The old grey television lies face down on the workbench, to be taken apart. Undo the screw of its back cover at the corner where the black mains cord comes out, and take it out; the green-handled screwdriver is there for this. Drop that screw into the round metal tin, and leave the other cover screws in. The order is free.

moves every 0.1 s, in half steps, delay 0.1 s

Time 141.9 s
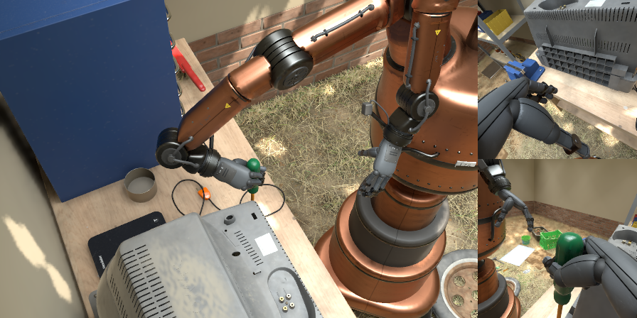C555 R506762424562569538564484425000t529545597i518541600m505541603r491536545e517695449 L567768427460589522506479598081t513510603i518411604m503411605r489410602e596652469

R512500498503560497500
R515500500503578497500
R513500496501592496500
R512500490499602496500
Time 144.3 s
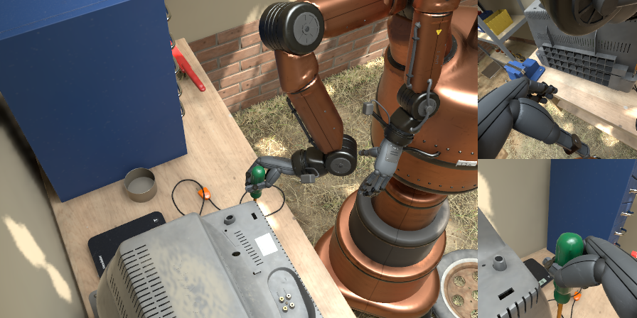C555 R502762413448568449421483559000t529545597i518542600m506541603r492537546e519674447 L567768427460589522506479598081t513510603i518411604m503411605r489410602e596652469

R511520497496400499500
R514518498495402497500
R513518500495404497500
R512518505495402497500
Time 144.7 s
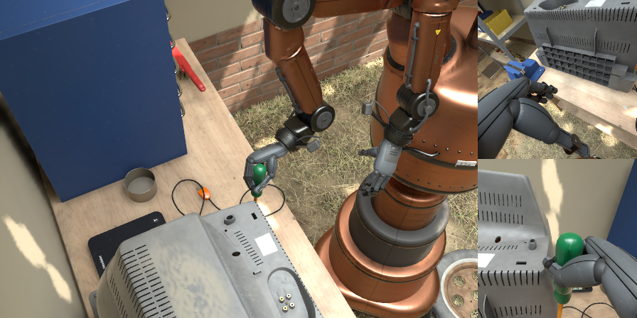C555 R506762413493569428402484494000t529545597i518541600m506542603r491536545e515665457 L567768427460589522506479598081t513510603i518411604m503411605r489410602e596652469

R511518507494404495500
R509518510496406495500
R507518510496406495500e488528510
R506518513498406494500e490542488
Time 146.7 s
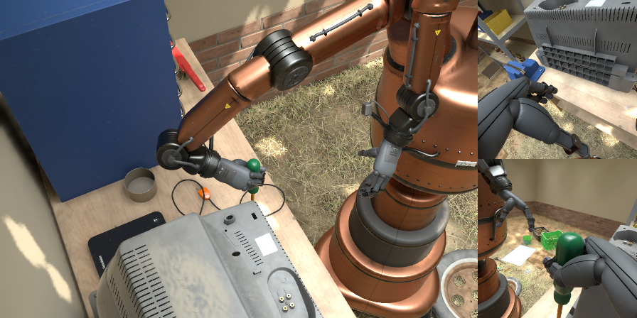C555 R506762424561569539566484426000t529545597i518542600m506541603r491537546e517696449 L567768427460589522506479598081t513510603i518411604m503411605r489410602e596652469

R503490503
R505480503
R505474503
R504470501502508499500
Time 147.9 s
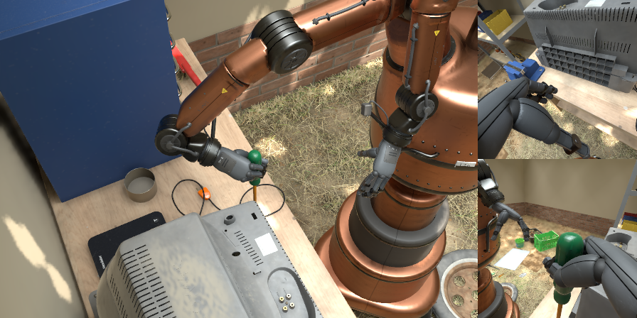C555 R507754424566567533556485419000t529545597i518542600m506541603r492537546e516683450 L566768427461589522506479598081t513510603i518411604m503411605r489410602e596651469

R503494516501526502500
R501492518501532502500
R499492519501536502500
R499494519502536501500e493456533
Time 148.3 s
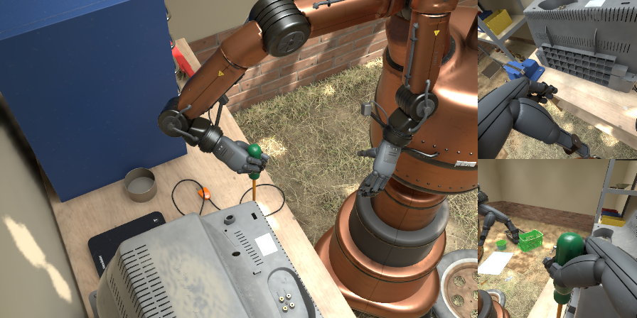C555 R507753428571568517536486408000t529545597i518542600m506541603r492537546e514674454 L566768427461589522506479598081t513510603i518411604m503411605r489410602e596651469

R501492518502536501500
R501492518501538502500
R501492518501538502500
R499492519502536501500
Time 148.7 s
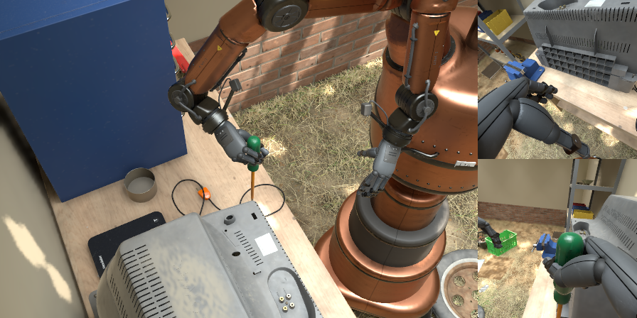C555 R508752431573568498509487401000t529545597i518542600m506541603r492537546e514665461 L566768427461589522506479598081t513510603i518411604m503411605r489410602e596651469

R499492519502536501500
R499492517501536502500
R499492517501536502500
R500492521501532504500
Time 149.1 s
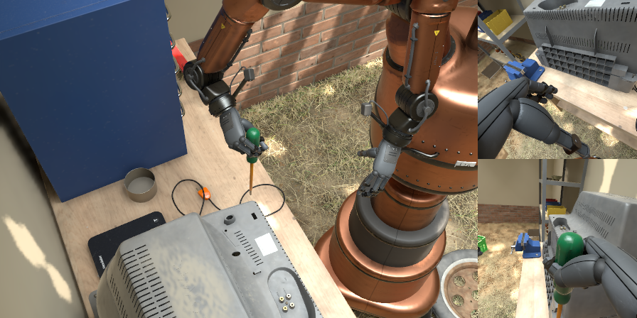C555 R507750434570569481485488402000t529545597i518542600m506541603r492537546e514659466 L566768427461589522506479598081t513510603i518411604m503411605r489410602e596651469

R503490524500524508500
R507488531498512515500
R511488536499502523500
R513490544499492530500
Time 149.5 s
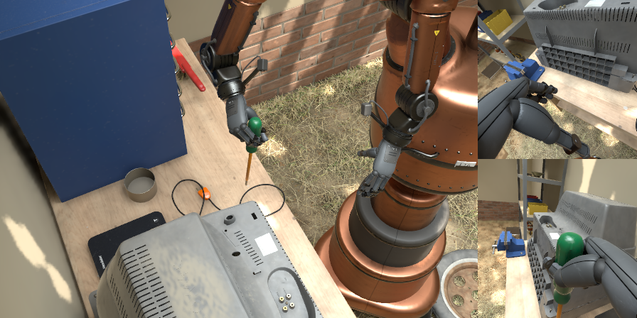C555 R508748440558576471472485405000t529545597i518542600m506541603r492537546e516650472 L566768427461589522506479598081t513510603i518411604m503411605r489410602e596652469

R513492548499486532500
R512494553499484532500
R512498555499484532500
R511504557500482534500
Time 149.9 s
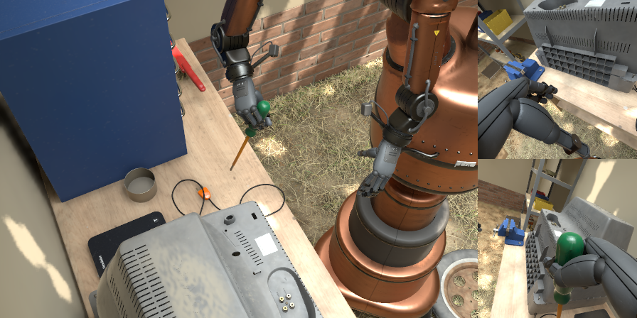C555 R510748452540588475487479403000t529545597i518542600m506541603r492537546e519644478 L566768427461589522506479598081t513510603i518411604m503411605r489410602e596652469

R509506558500482534500
R505508557500484534500
R501512558500484534500
R497516559500482534500
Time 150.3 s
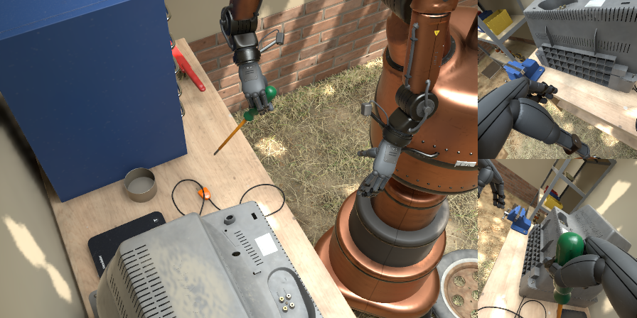C555 R510750463522595478503477403000t529545597i518542600m506541603r492537546e519642482 L566768427461589522506479598081t513510603i518411604m503411605r489410602e596652469

R492516557500482534500
R487516552500484534500
R482518549500484534500
R477518549500484534500
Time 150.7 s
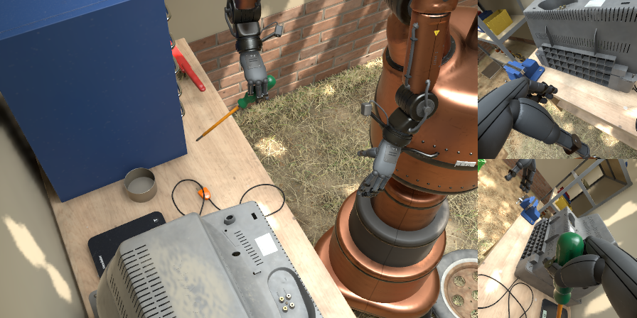C555 R507754475500598478521479405000t529545597i518542600m506541603r492537546e518644488 L566768427461589522506479598081t513510603i518411604m503411605r489410602e596652469

R473520548500484534500
R467522550499484532500
R463524551500484534500
R459524550500484534500
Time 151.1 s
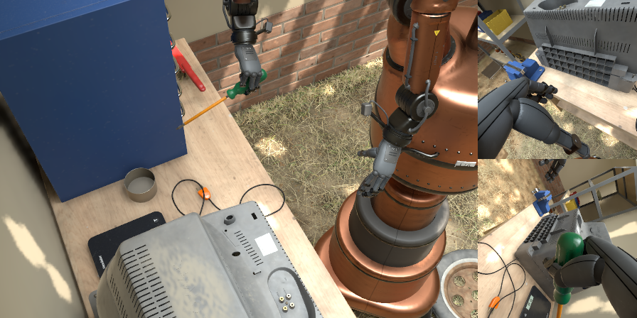C555 R498759487476594475539486409000t529545597i518542600m506541603r492537546e515650494 L566768427461589522506479598081t513510603i518411604m503411605r489410602e596652469

R456524549500484534500
R457522544499486530500
R460520539499488525500
R469514528499490519500
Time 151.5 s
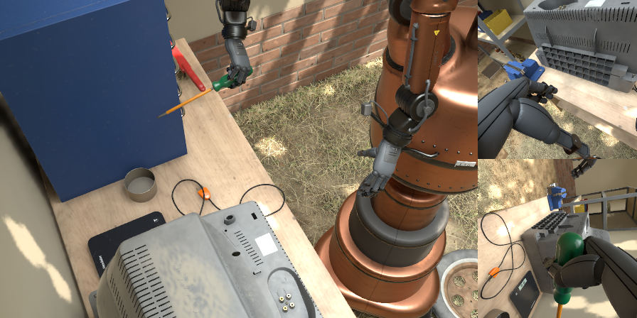C555 R488765496458586470551495414000t529545597i518542600m506541603r492537546e512658500 L566768427461589522506479598081t513510603i518411604m503411605r489410602e596652469

R481508518500494513500
R492502509
R501500502501500502500
hold
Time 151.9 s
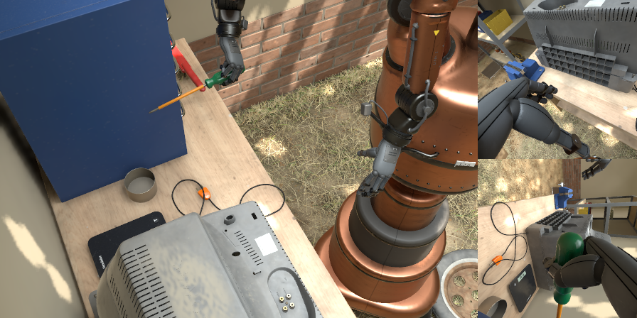C555 R485766499454583469554498416000t529545597i518542600m506541603r492537546e511661502 L566768427461589522506479598081t513510603i518411604m503411605r489410602e596652469

hold
hold
R500504500 L500504500
R500512500e501512504 L500512500e499514502
R502520499e501522504 L502522499e501524504
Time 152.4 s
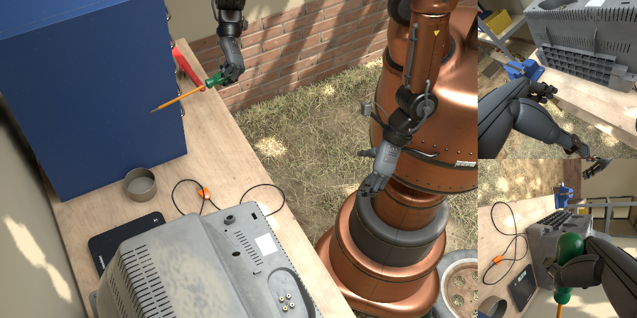C555 R485767499454583469554498416000t529545597i518542600m506541603r492537546e511662502 L566769427461589522506479598081t513510603i518411604m503411605r489410602e596653469

R502528499e502530501 L502530499e502530501
R500536500e500538500 L500536500e502536499
R500544500e498546501 L500544500e498544501
R500550500e496552501 L500552500e494552500
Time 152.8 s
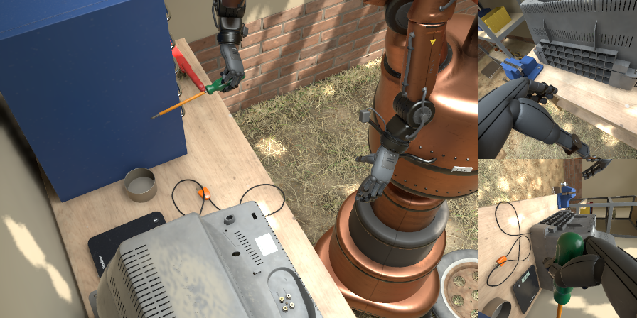C555 R485774499454583469554498416000t529545597i518542600m506541603r492537546e511670503 L566776427461589522506479598081t513510603i518411604m503411605r489410602e596661469

R500546500e498546501 L500546500e498546499
R501542502e500544500 L500542500e500542500
R502538501e500542500 L502540499e500540500
R502538499e500540500 L502540499e500540500
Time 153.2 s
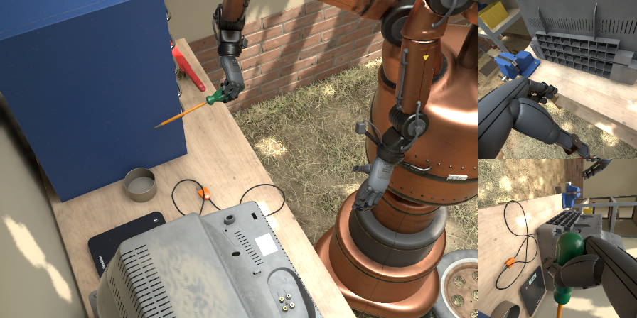C555 R485785499454583469554498416000t529545597i518542600m506541603r492537546e511681503 L566787427461589522506479598081t513510603i518411604m503411605r489410602e595672469

R502540499e501542502 L500540500e500542500
R500542500e501544502 L500542500e500542500
R500538500e500542500 L501540502e500540500
R500536500e500538500 L502538501e500538500
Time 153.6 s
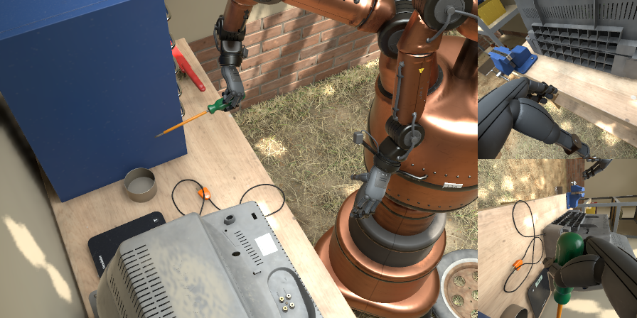C555 R485793499454583469554498416000t529545597i518542600m506541603r492537546e511688503 L566795427461589522506479598081t513510603i518411604m503411605r489410602e595679469

R502534499e500538500 L502536499e500536500
R502538499e500540500 L502540499e500540500
R500538500e500540500 L500538500e500540500
R500536500e501538502 L500536500e500538500
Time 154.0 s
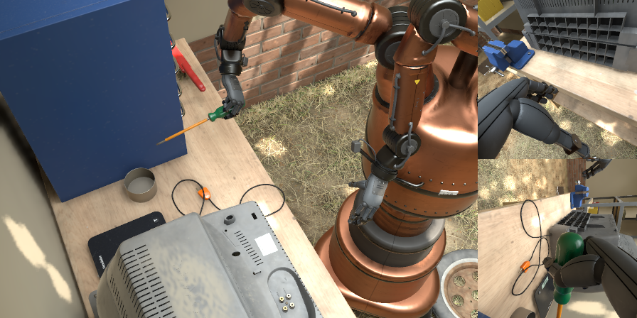C555 R485802499454583469554498416000t529545597i518542600m506541603r492537546e511696503 L567804427461589522506479598081t513510603i518411604m503411605r489410602e595687469

R502534501e500536500 L500534500e500536500
R502534501e500538500 L500536500e500536500
R500536500e500540500 L500538500e500538500
R500538500e501540502 L502540499e500540500
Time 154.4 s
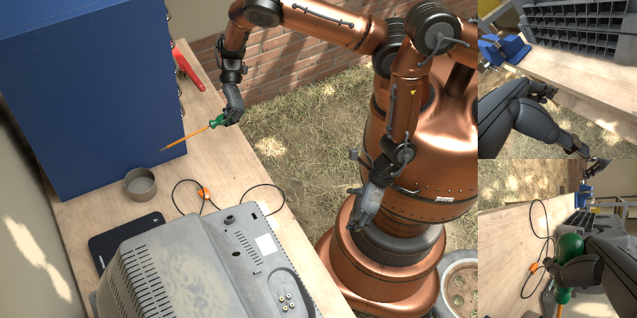C555 R485811499454583469554498416000t529545597i518542600m506541603r492537546e511707503 L566813427461589522506479598081t513510603i518411604m503411605r489410602e595698469

R502538499e501540502 L502538499e500540500
R502538499e500540500 L500538500e500540500
R500538500e500540500 L500540500e500540500
R500538500e500542500 L502540499e500540500
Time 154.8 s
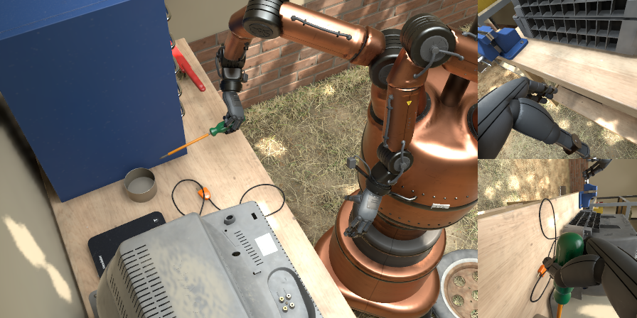C555 R485820499454583469554498416000t529545597i518542600m506541603r492537546e511716503 L566822427460589522506479598081t513510603i518411604m503411605r489410602e595707469

R500538500e500542500 L502540499e500540500
R502538499e500540500 L500538500e500538500
R502534499e500536500 L500534500e502534501
R500524500e504528499 L500526500e507526502
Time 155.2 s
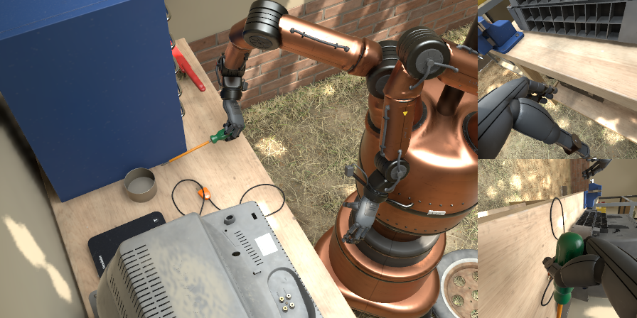C555 R485828499454583469554498416000t529545597i518542600m506541603r492537546e511722503 L567830427461589522506479598081t513510603i518411604m503411605r489410602e595713469

R500514500 L500516500e504518501
R502506499 L502506501e502506501
Le499504502
hold
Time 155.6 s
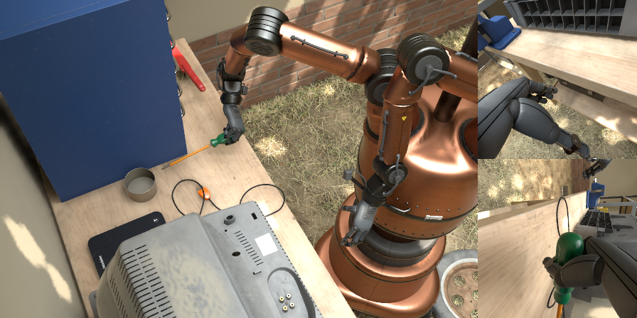C555 R485831499454583469554498416000t529545597i518542600m506541603r492537546e511726502 L566834427460589522506479598081t513510603i518411604m503411605r489410602e596717469

hold
hold
R501504502498500501500
R502508501
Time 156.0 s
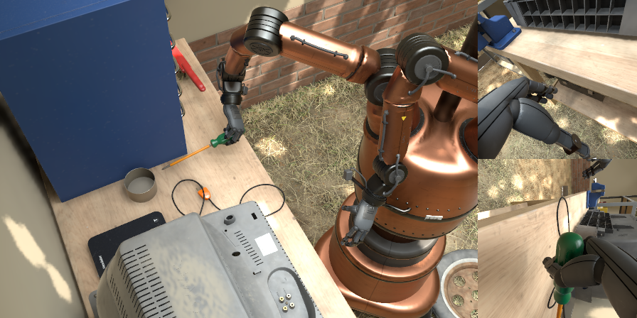C555 R485832499454583469554498416000t529545597i518542600m506541603r492537546e511727503 L567834427460589522506479598081t513510603i518411604m503411605r489410602e596717469

R502514499 L500500500
R500518500501500502500
R500524500499500502500
R500528500499500502500
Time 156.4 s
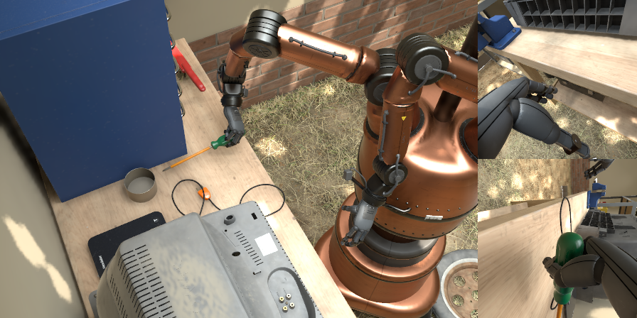C555 R485835499454583468554498416000t529545597i518542600m506541603r492537546e511729503 L566834427461589522506479598081t513510603i518411604m503411605r489410602e596717469

R500528500499500502500t494523484m498484489
R500522500
R500516500501500502500
R502510499
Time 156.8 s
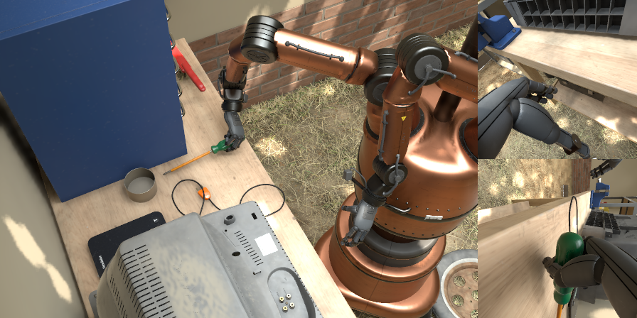C555 R485841499452582468554498416000t529545597i518542600m505541604r492537546e509735504 L566834427461589522506479598081t513510603i518411604m503411605r489410602e596717469

hold
hold
Rt497517489i499494498m498487492
Rt498506497i500498499m499495497
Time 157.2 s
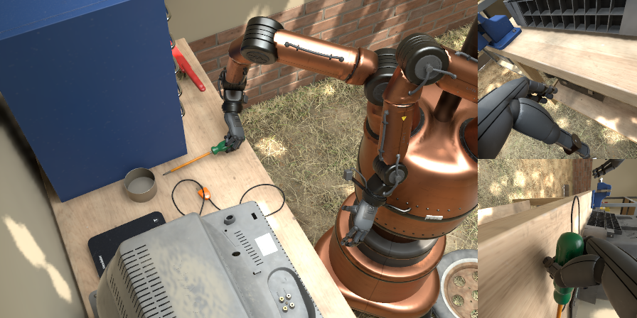C555 R485841499452582468554498416000t529545597i518542600m505541604r492537546e509735504 L567834427460589522506479598081t513510603i518411604m503411605r489410602e596717469

Rt500499500i500501500m500501500
Rt500497501i500503500m500503500
R501506502
hold
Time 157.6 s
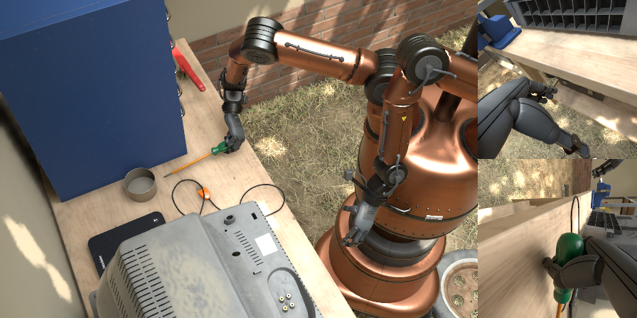C555 R485841498452582468554498416000t529544596i518545601m506545605r491537546e509735504 L567834427460589522506479598081t513510603i518411604m503411605r489410602e596718469

R501504502500500500500t498493502i501504501m500505499
Rt494484506i502510503m500510499r500498503
Rt486478508i502514504m500512500r500497507
Rt485474508i501508503m499510500r500498505
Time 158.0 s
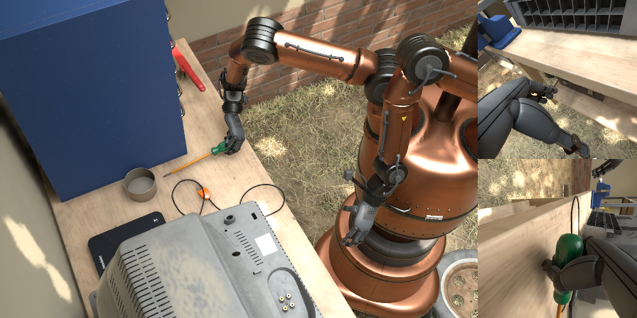C555 R485841498452581467554498416000t526539598i519551603m506552604r492536548e509736504 L567834427460589522506479598081t513510603i518411604m503411605r489410602e596718469

Rt484473505m499508500r500499506
Rt487482501i501502501m499505500
Rt491488499i501506501
R500504500t500502500i501507501m500500501
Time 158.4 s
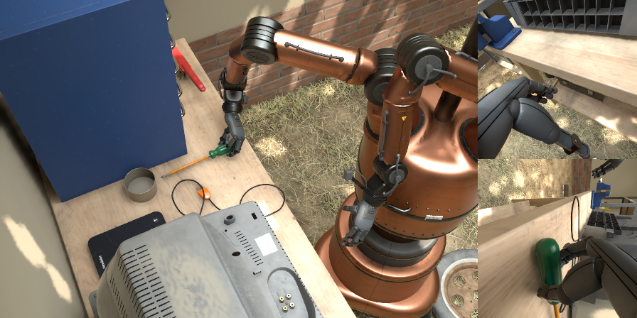C555 R485841499452581467554498416037t507510604i519556604m505562604r492534555e509736505 L567834427460589522506479598081t513510603i518411604m503411605r489410602e596718470

Rt505504500i501512501m500502501
Rt506505500i501513501
Rt504498500i502518501m500507500
Rt502496500i502518500m500507500
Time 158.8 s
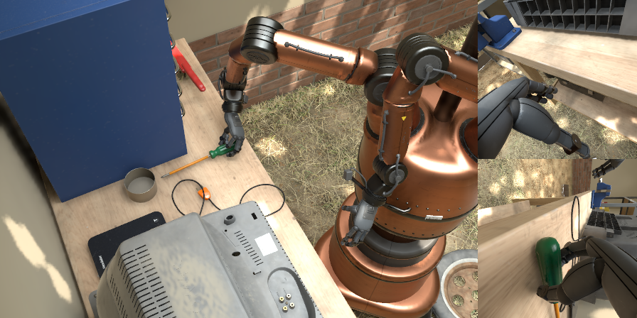C555 R485841499452581467554498416038t512513604i519563605m505564605r492534555e509736505 L567834427460589522506479598081t513510603i518411604m503411605r489410602e596718469

Ri502517500
Ri502513499
hold
Ri502504499e506496519
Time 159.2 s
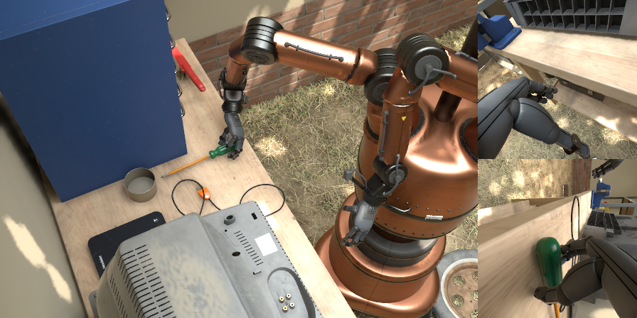C555 R485842499452581467554498416052t512509604i519577605m505570605r492534555e509736505 L567834427460589522506479598081t513510603i518411604m503411605r489410602e596718469

Ri502500500e512490538
Ri502498500e516488545
Ri502497501e518488545
Ri502495501e518494545
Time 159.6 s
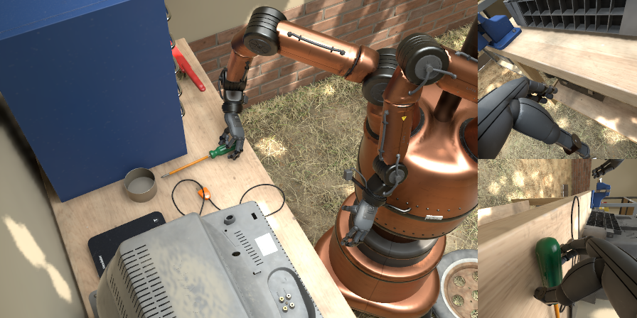C555 R485842498452581467554497416052t512509604i520578604m505570605r492534555e511734511 L567834427460589522506479598081t513510603i518411604m503411605r489410602e596717469

Ri502494501e518498545
Ri502493501e519498542
R501498504i502492501
R502492506i502491500
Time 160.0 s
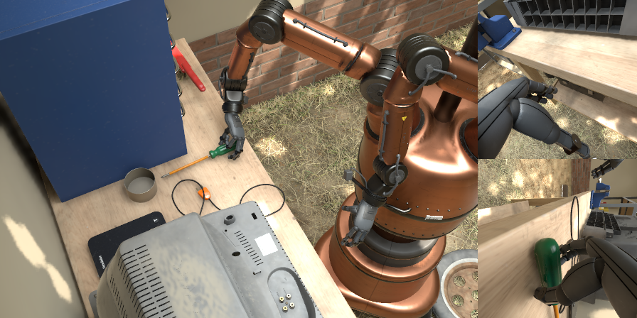C555 R485841499452581467554497416050t512509604i521574606m505570605r492534555e516732521 L567834427460589522506479598081t513510603i518411604m503411605r489410602e596718469

R505482503502502499500i501492500
R507470504503502497500i499498500
R507458504506504494500i498501500
R507452502507508489500i498503500e515446487
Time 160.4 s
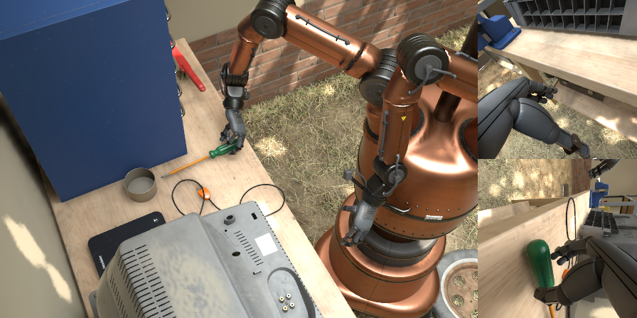C555 R487835500454583470552498415047t512509604i521568606m505570605r492534555e517726520 L566834427461589522506479598081t513510603i518411604m503411605r489410602e596718470

R503450503510512484500
R501452502511516480500i500501500
R498464499500538473500
R497480497484564469500
